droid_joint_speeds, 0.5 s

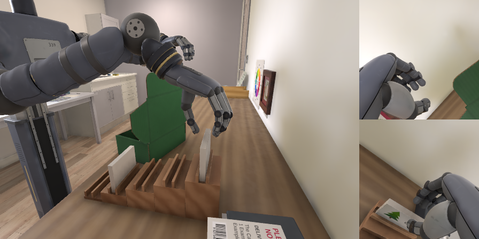R joints 64 7 -34 58 26 -71 16, 762 -99 192, 10 2 -99, 98 18 11, 28, tips 15 25 124, 21 68 125, 4 69 125, -12 69 122, -28 70 109. L joints 57 71 -46 126 43 -46 46, 568 241 328, 55 -18 -82, -78 25 -57, 22, tips 14 -28 124, 21 -65 126, 4 -65 126, -12 -66 122, -28 -68 109. Torso joints 720. Camera 860 -444 327, -40 86 -31, 91 41 -2

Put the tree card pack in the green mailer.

[-0.05, 0.00, -0.01, -0.02, -0.02, 0.06, 0.00, 0.80, 0.000, 0.012, 0.000, 0.000, -0.009, 0.000, 0.000, -0.009, 0.000, 0.000, -0.009, 0.000, 0.000, -0.008, 0.000, 0.00, 0.00, 0.00, 0.00, 0.00, 0.00, 0.00, 0.77, 0.000, 0.000, 0.000, 0.000, 0.000, 0.000, 0.000, 0.000, 0.000, 0.000, 0.000, 0.000, 0.000, 0.000, 0.000, 0.000]
